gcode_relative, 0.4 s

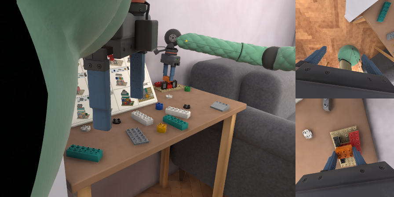R 892 -346 803, 2 8 -100, 95 -30 0, 46. L 406 434 995, 0 0 -100, 41 -91 0, 110. Base. Camera 177 645 1113, 62 -71 -34, -75 -66 3

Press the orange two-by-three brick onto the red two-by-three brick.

T1 G91 G1 X0.2 Y1.2 Z-10.0 A-3.6 B0.9 C0.0 S36.6
